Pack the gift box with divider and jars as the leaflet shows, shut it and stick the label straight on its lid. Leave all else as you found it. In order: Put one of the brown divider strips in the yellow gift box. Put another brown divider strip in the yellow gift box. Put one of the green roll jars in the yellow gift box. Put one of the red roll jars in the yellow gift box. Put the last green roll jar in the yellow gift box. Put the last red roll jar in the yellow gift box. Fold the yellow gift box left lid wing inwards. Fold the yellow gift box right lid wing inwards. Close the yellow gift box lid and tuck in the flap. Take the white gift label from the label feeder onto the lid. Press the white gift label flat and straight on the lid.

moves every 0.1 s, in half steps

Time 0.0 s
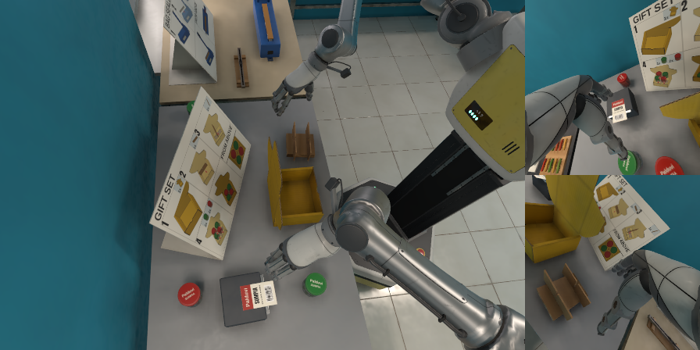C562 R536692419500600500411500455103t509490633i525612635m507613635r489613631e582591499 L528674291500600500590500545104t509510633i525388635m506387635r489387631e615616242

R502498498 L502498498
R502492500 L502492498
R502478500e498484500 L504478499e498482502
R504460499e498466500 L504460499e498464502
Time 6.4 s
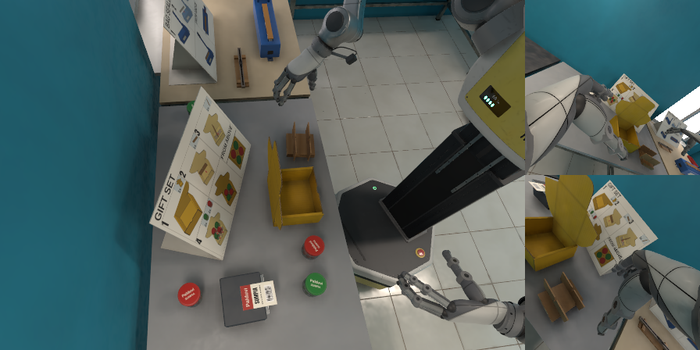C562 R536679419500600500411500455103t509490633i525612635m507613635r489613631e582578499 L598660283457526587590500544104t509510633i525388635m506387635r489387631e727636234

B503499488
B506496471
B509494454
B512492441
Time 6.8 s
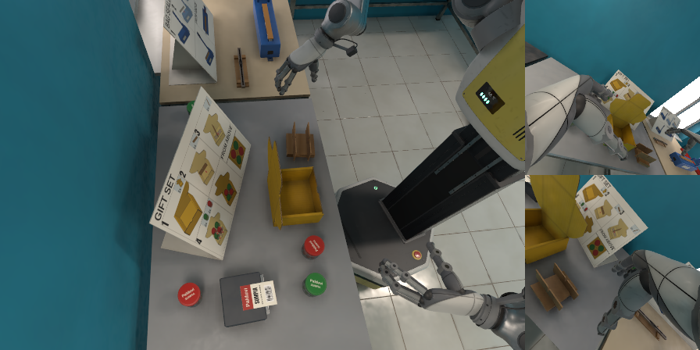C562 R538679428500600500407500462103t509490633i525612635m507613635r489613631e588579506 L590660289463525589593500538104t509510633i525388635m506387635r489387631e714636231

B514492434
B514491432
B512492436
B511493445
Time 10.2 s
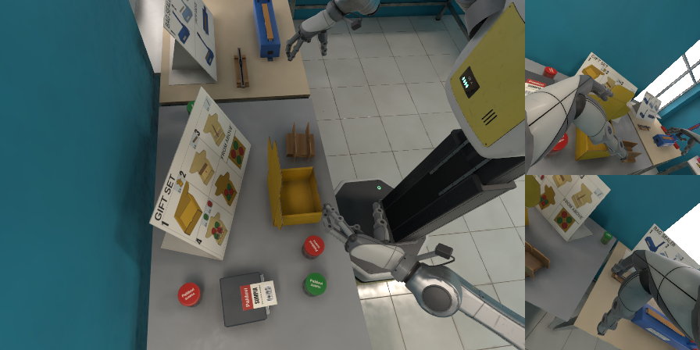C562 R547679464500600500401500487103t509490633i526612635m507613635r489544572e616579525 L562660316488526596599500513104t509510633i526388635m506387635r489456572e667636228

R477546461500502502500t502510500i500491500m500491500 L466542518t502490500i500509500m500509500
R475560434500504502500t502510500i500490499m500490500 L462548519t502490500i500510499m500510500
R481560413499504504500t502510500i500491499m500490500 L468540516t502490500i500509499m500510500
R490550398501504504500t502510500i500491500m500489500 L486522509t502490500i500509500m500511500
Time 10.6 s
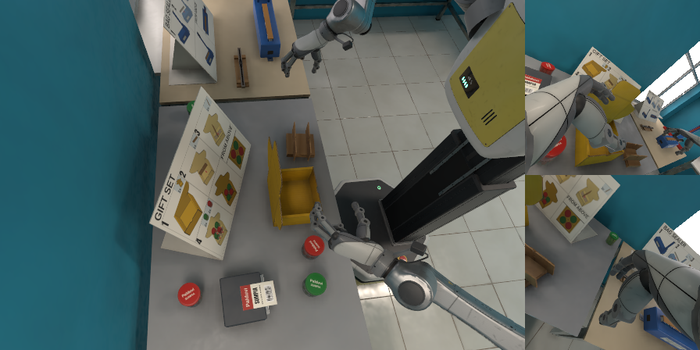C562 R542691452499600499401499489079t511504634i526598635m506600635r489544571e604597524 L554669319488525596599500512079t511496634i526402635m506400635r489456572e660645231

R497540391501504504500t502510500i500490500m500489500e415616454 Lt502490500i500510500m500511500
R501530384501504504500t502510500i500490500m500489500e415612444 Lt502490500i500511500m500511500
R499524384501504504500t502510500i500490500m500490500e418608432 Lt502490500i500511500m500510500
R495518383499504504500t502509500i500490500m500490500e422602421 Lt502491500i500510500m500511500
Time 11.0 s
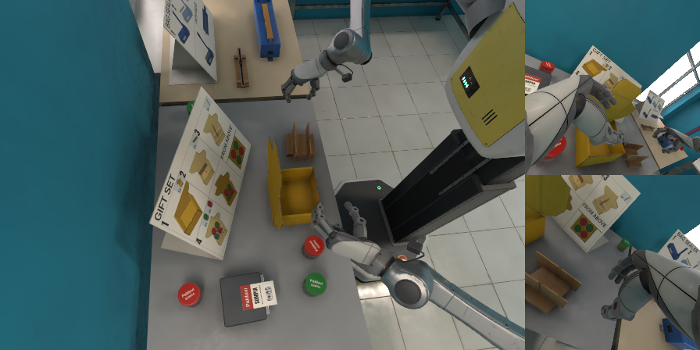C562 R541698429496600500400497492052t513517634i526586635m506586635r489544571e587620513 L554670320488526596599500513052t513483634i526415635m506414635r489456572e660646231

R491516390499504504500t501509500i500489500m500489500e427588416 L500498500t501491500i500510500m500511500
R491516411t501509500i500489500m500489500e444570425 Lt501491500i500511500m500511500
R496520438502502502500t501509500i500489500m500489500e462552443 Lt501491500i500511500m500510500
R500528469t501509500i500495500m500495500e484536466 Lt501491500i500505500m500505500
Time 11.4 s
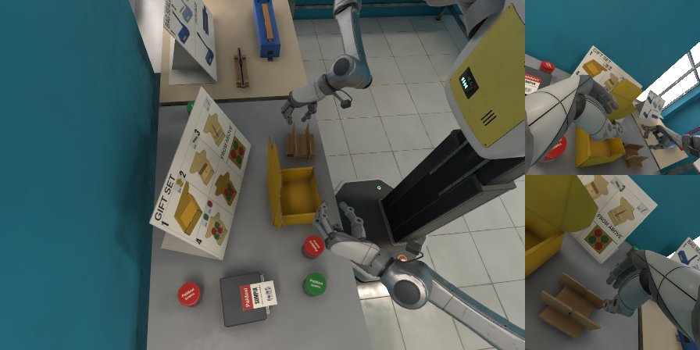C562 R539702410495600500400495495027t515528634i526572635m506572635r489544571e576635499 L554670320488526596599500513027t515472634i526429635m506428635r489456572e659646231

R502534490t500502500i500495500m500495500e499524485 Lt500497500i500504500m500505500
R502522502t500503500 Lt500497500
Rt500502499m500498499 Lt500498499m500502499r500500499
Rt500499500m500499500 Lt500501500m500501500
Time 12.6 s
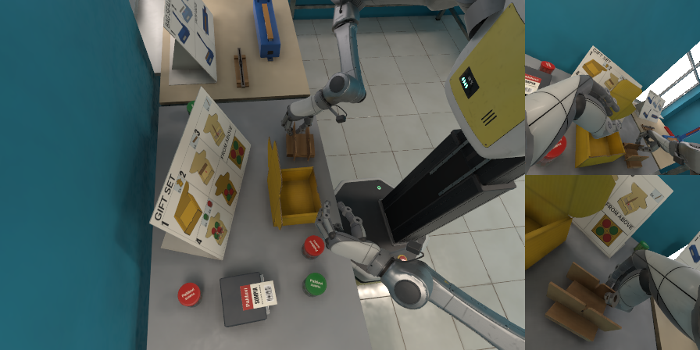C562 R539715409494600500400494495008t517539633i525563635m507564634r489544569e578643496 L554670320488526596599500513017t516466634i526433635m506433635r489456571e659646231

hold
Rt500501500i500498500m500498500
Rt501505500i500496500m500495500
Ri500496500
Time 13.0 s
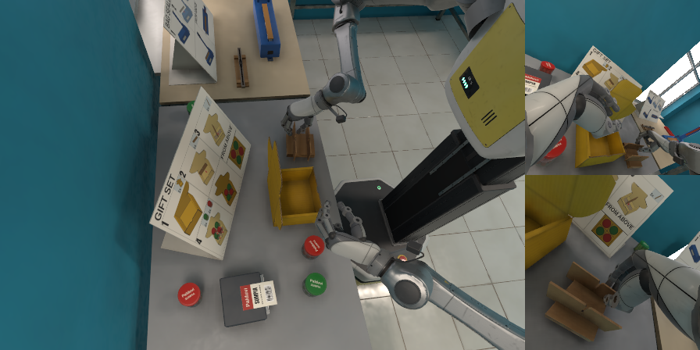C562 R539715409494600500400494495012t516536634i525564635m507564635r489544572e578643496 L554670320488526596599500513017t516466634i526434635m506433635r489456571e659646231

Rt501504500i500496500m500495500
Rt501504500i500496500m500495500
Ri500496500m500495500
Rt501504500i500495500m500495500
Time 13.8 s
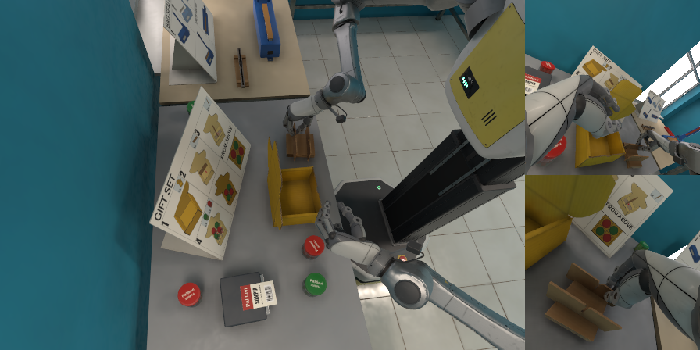C562 R539715409494600500400494495000t517542634i526558635m506557635r489544570e578643496 L554670320488526596599500513017t516466634i526434635m506433635r489456571e659646231

Rt501514495m500494497r500500497
Rt501512496i499494498r500500497
Rt501512496r500500497
Rt501512496r500500497
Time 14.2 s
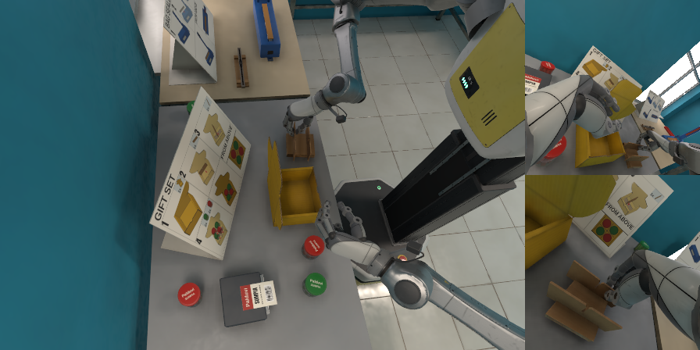C562 R539715409494600500400494495000t517543634i526558635m507557635r489544567e578643496 L554670320488526596599500513017t516466634i526434635m506433635r489456571e659646231

Rt501512496r500501497
R502500500t501512496r500501497
Rt501512496r500501497
Rt501512496
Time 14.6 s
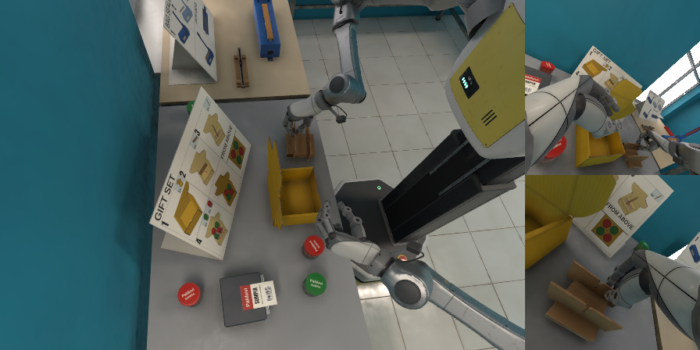C562 R539715409494600500400494495000t517543634i526558635m507557635r489545562e578643496 L554670320488526596599500513017t516466634i526434635m506433635r489456571e659646231

Rt501512496r500501498
Rt501512496
Rt501512496r500501499
Rt501512496
R504498503t501512496
Rt501512496
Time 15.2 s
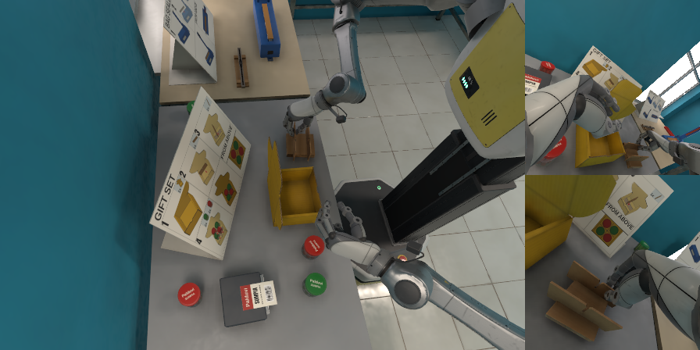C562 R539715409494600500400494495000t517543634i526558635m507557635r489546560e578643496 L554670320488526596599500513017t516466634i526434635m506433635r489456571e659646231

Rt501512496
Rt501512496
Rt501512495
Rt501512495
R502484500t501512496e492488500
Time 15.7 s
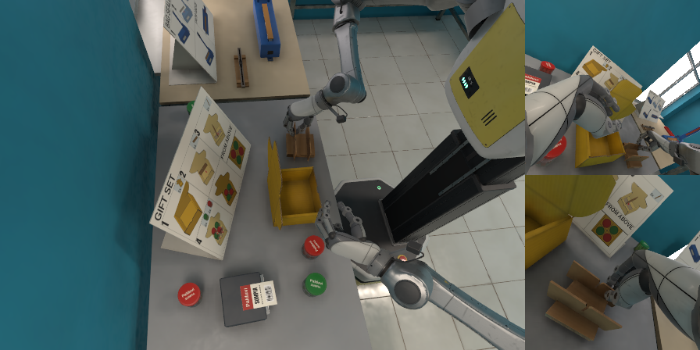C562 R539715409494600500400494495000t517543634i526558635m507557635r489546560e578643496 L554670320488526596599500513017t516466634i526434635m506433635r489456571e659646231

R502466500t501512496e489480504
R502452502e488474508
R500450502e488474508
R487452495e482472500
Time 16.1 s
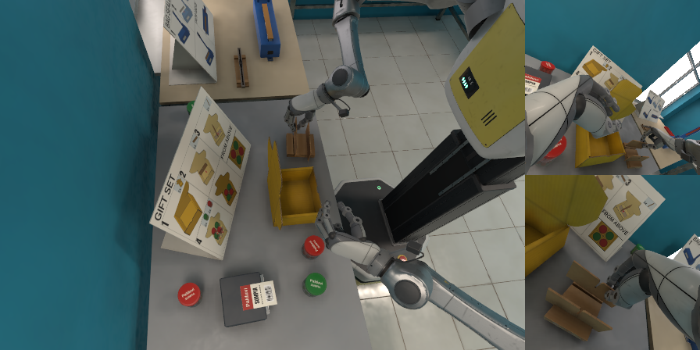C562 R539707409494600499400494495000t517543634i526558635m507557635r489546560e576639497 L554670320488526596599500513017t516466634i526434635m506433635r489456571e659646231

R470456488
R455452469500498500500
R447448449
R460444427500496500500e438486441
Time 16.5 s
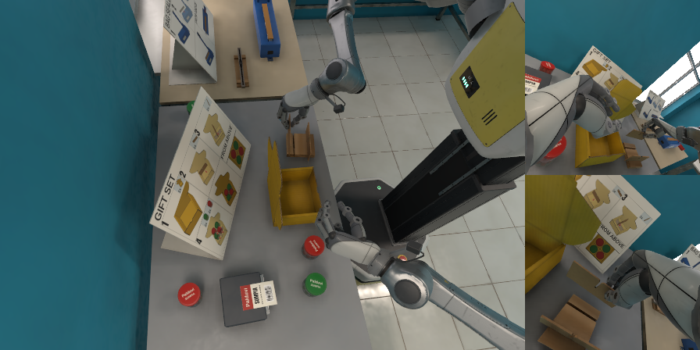C562 R531698403494600499400494494000t517543634i526558635m507557635r489546560e569634492 L554670320488526596599500513017t516466634i526434635m506433635r489456571e659645231

R483448413500492500500e437490428
R508458402500490500500
R525468397500490500500
R533484396500490502500e460526404
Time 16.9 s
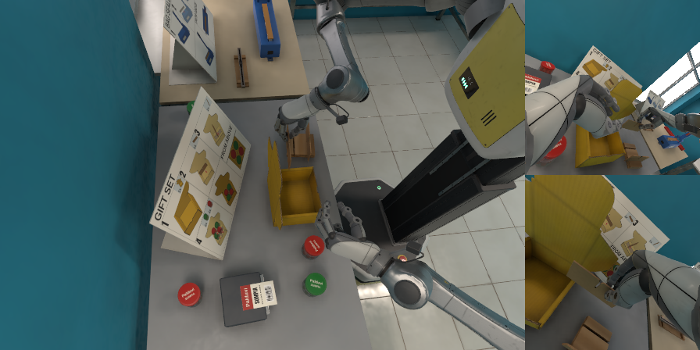C562 R530689384495600499401495488000t517543634i526558635m507557635r489546560e558635477 L554670320488526596599500513017t516466634i526434635m506433635r489456571e660646231

R533498396500490502500e467526402
R526514399500492500500e475530401
R517524405e484532405
R509526424e491526423
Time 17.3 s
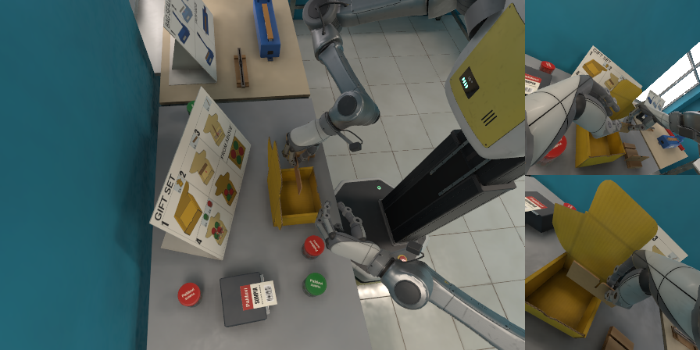C562 R535691363495600499402495483000t517543634i526558635m507557635r489546560e552641456 L554670319488526596599500513017t516466634i526434635m506433635r489456571e660646231

R505520446
R504512472
R502504492
hold
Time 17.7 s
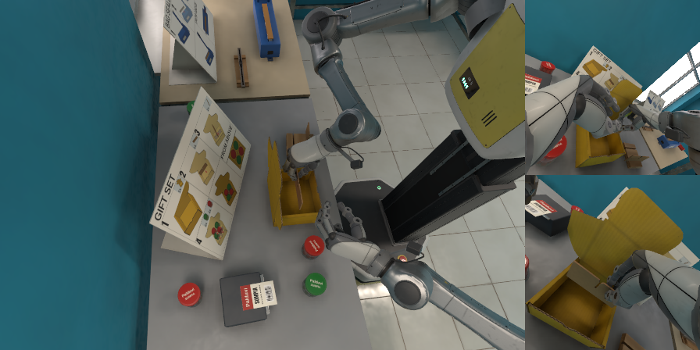C562 R536695355495600499402494483000t517543634i526558635m507557635r489546560e552644448 L554670319488526596599500513017t516466634i526434635m506433635r489456571e659646231

hold
R502524502499496504500
R500548502499496506500
R501564504499496506500e516524503
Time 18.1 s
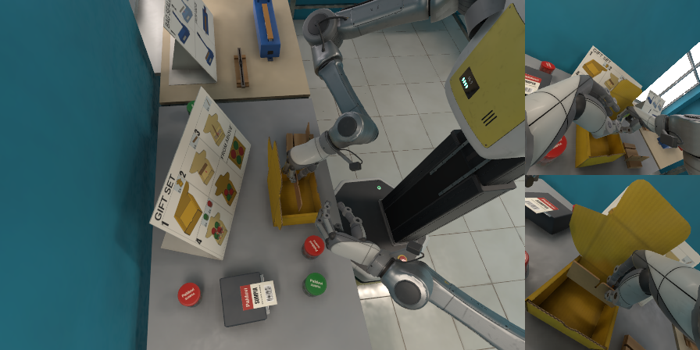C562 R535698355493600499402493481000t517543634i526558635m507557635r489546560e554646449 L554670319488526596599500513017t516466634i526434635m506433635r489456571e660646231

R499562504
R501564504
R502560502
R504546503e511518496
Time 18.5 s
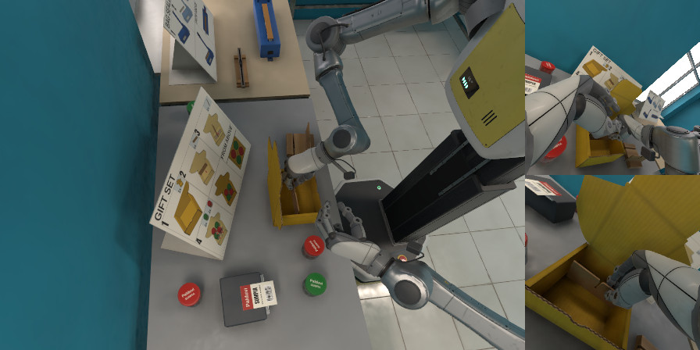C562 R535711355491600499402491480000t517543634i526558635m507557635r489546560e557652449 L554670319488526596599500513017t516466634i526434635m506433635r489456571e660645231

R502528500
R502512500
Rt501509497i499495498m500496498
Rt500503499i499498499m500498499
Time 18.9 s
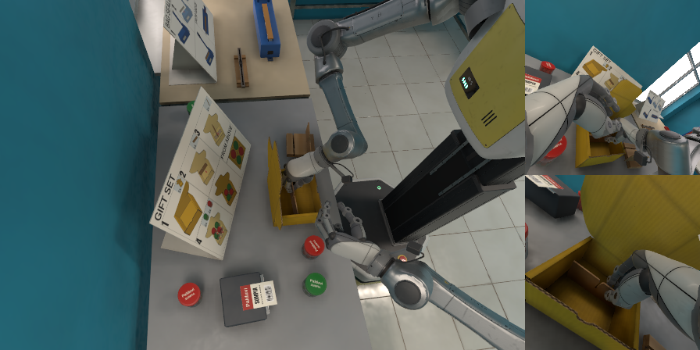C562 R535716355491600498402491480000t517543634i526558635m507557635r489546560e558653448 L554670319488526596599500513017t516466634i526434635m506433635r489456571e659646231

Rt500499500i500501500m500501500
hold
Rt500499500i500501500m500501500
Ri500501500m500501500
hold
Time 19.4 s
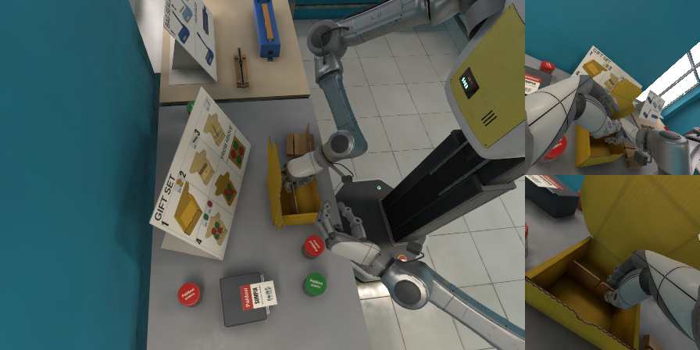C562 R535716355491600498402491480002t517541634i526560635m507559635r489546560e558653449 L554670319488526596599500513017t516466634i526434635m506433635r489456571e659646231

hold
Rt500497500i500503500m500503500
R502498502i500504500m500504500
Rm500505500r500499504
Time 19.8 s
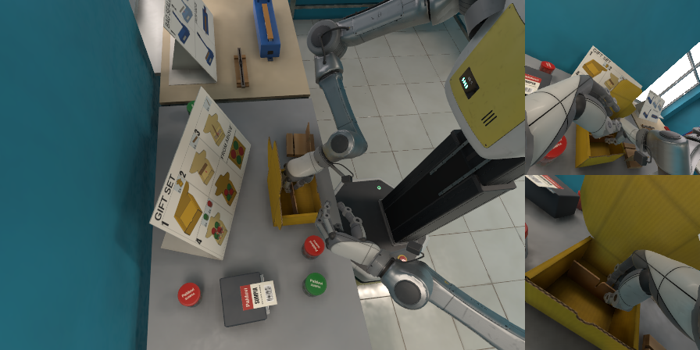C562 R535716355491600498402491480008t517538634i526563635m507562635r489546560e558653449 L554670319488526596599500513017t516466634i526434635m506433635r489456571e659646231

Rt500498500i500502500r500499506
Rr500499506
Rr500499506
R502488502t500499500r500498505
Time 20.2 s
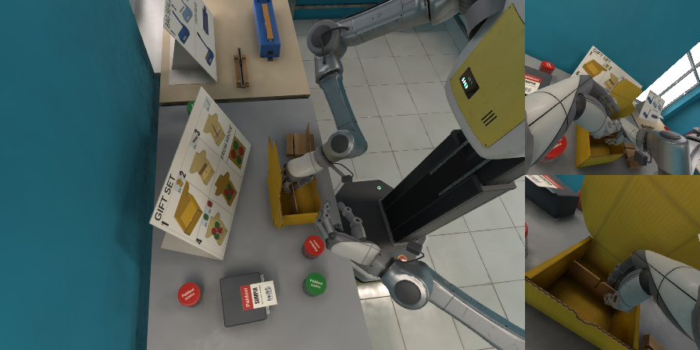C562 R535716355491600498402491480011t516537634i526564635m507565635r489544569e558653449 L554670319488526596599500513017t516466634i526434635m506433635r489456571e659646231

R502470502
R502454502
R504450503
R504450513e486474509
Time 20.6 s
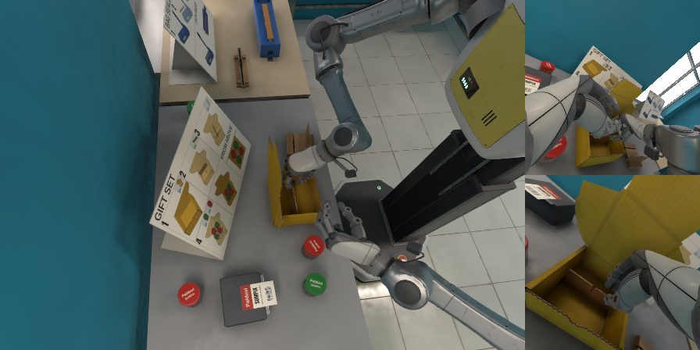C562 R535709355491600498402491480012t516536634i526565635m507565635r489543571e556651449 L554670319488526596599500513017t516466634i526434635m506433635r489456571e659646231

R504454529500502498500e487472524
R503458556500504498500e494472548
R500464582500506498500e504472572
R498474600500506500500t500498500i500502500m500502500e515472589
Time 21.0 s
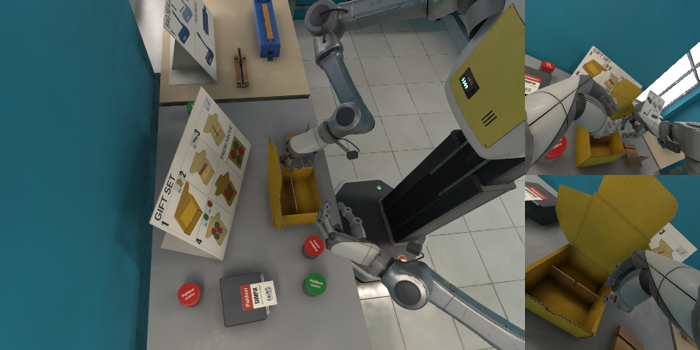C562 R536700365492600498402492483012t516536634i526565635m507565635r489543571e555645459 L554670319488526596599500513017t516466634i526434635m506433635r489456571e659646231

R497488607500508498500e524474595
R499502608500508498500e534478595
R505512607500508498500e541478592
R518520604500508498500e547482589
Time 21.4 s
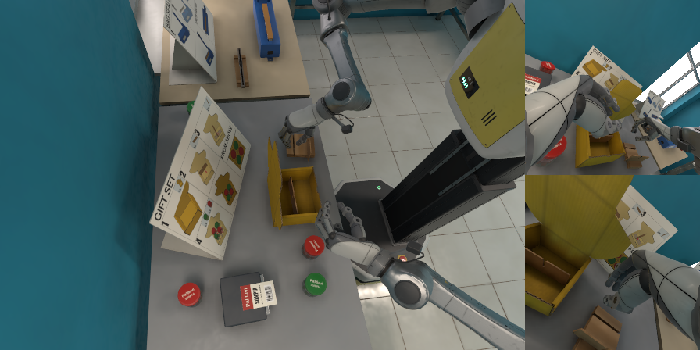C562 R536701389493600499401493489016t516534634i526566635m507567635r489543571e562640479 L554670319488526596599500513017t516466634i526434635m506433635r489456571e660645231

R531522600500508498500e553486582
R547522589500506498500e557494573
R563520574500506498500e553500560
R563518553e545504542
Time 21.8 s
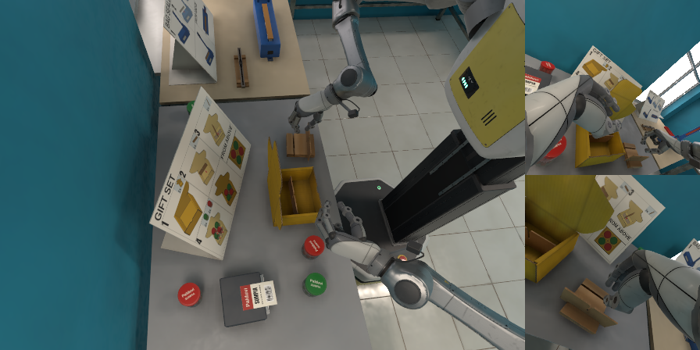C562 R544705405494600499400494493016t516534634i526566635m507567635r489543571e573639494 L554670320488526596599500513017t516466634i526434635m506433635r489456571e660646231

R551514533500504500500e532508523
R533510517
hold
hold
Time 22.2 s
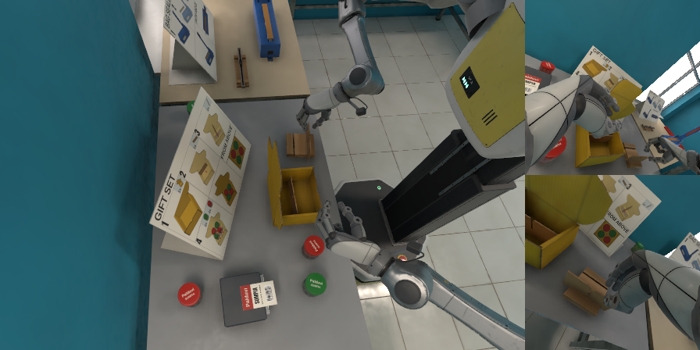C562 R551707409494600499400494494016t516534634i526566635m507567635r489543571e578640498 L554670320488526596599500513017t516466634i526434635m506433635r489456571e659645231

hold
R504518501502500498500
R504534499504502499500
R504540499
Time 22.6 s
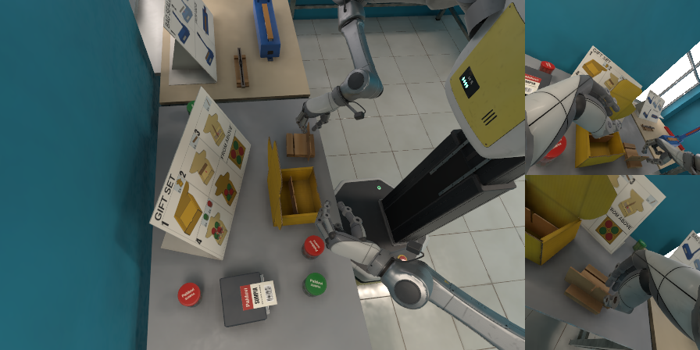C562 R551711409495600501400495495016t516534634i526566635m507567635r489543571e579642497 L554670320488526596599500513017t516466634i526434635m506433635r489456571e659645231

R502534500
R504520501
hold
R502500502
Rt500501500i500499500m500499500
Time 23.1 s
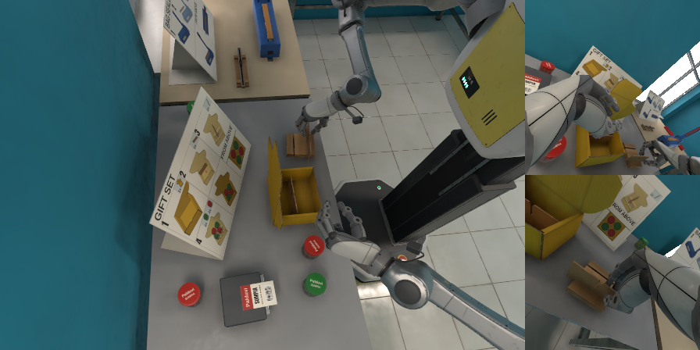C562 R552715409495600501400495495016t516534634i526566635m507567635r489543571e580645496 L554670320488526596599500513017t516466634i526434635m506433635r489456571e659645231

Rt501504500i500496500m500496500
hold
Rt501504500i500496500m500496500
Rt500503500i500496500m500496500
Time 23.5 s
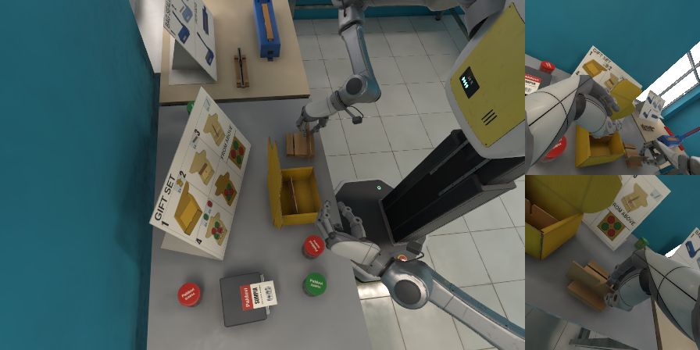C562 R552715409495600501400495495007t517539634i526562635m507562635r489543571e580645496 L554670320488526596599500513017t516466634i526434635m506433635r489456571e659645231

Rt500503500i500496500m500496500
Rt500503500i500496500m500495500
Rt500503500i500495500m500495500
Rt500500501i500497500m500499500
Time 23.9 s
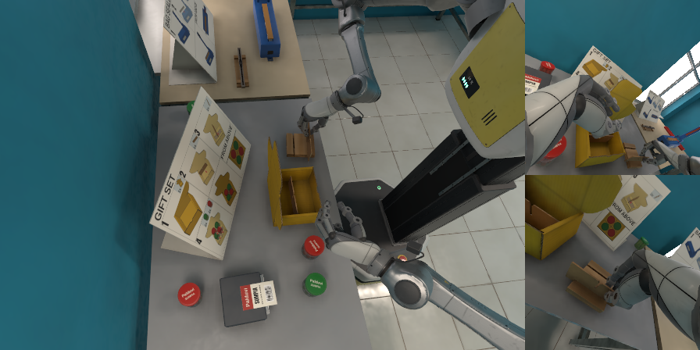C562 R552715409495600501400495495001t517540635i526557636m507557636r489543571e580645496 L554670320488526596599500513017t516466634i526434635m506433635r489456571e659645231

Rt500505498i499499499m499499499
Rt501511496i498497498m499497498r500500497
Rt501514495i498495498m499495497
Rt501512496i498494498m500494497r500500497
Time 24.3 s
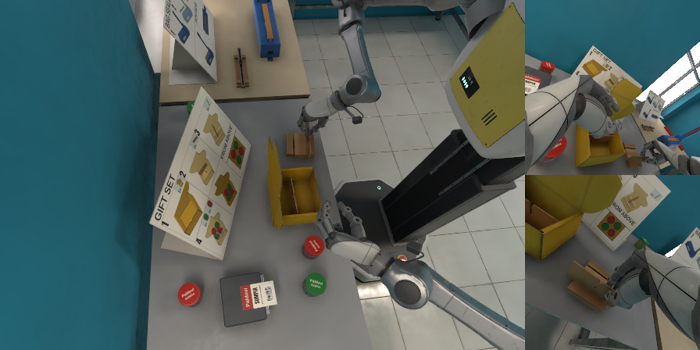C562 R552715409495600501400495495000t517543634i525558635m506557635r489543568e580645496 L554670320488526596599500513017t516466634i526434635m506433635r489456571e659645231

Rt501512496i499493497r500500497
Rt501512496m500494497r500500497
R502500500t501512495r500500497
Rt501512496r500501497
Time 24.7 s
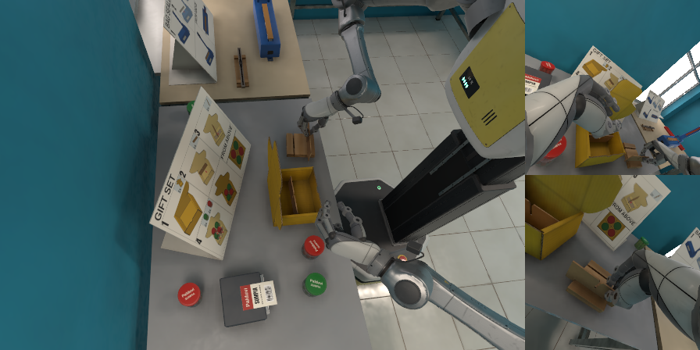C562 R552715409495600501400495495000t517543634i526557635m507557635r489543564e580645496 L554670320488526596599500513017t516466634i526434635m506433635r489456571e659645231

Rt500512496r500501497
Rt500512496
Rt500512496i498494498r500501498
Rt500512496
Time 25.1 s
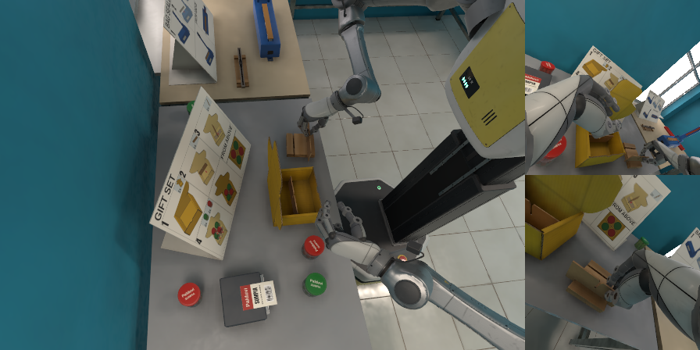C562 R552715409495600501400495495000t517542634i526557635m507557635r489544562e580645496 L554670320488526596599500513017t516466634i526434635m506433635r489456571e659645231

R502496500t500512496r500502499 L501500504
R502480500t500512496e491488502 L494510519500500502500
R502460502t500512496e487478505 L484522540497498504500
R500450502498500500500t500512496e486472507 L476534556497496505500
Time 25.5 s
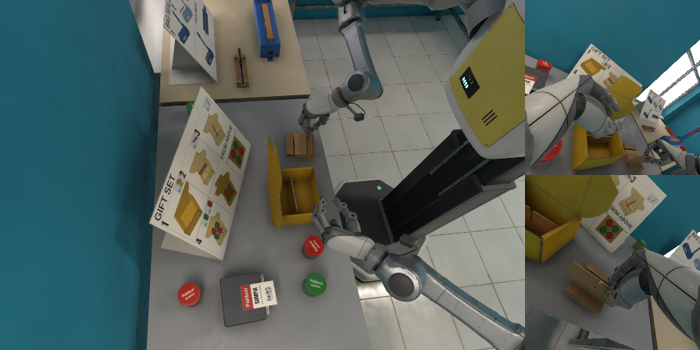C562 R552710409494600501400494495000t517543634i525558635m507557635r489546561e579643496 L551673325487526596599502513017t516466634i526434635m506433635r489456571e657650234

R496454499496500499500t500512496 L475538564498494508500
R479468494488500500500t500512496 L478532557498496508500
R462484488478498500500t500512496 L485524542
R451490482470498498500t500512496 L493512523498498502500
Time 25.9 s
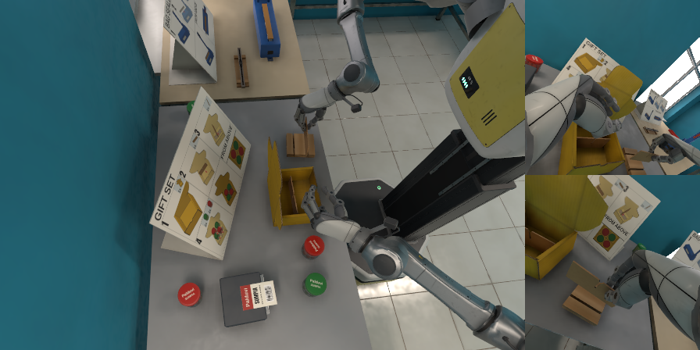C562 R546705407495599490400495495000t517543634i525558635m507557635r489546561e578638499 L547679335483526595599506516017t516466634i526434635m506433635r489456571e654663244

R448488475464498499500t500512496 L498506508
R453480468460498498500t500512496e511482518
R462478464458498498500t500512496e511488515
R469476461458498498500t500512496
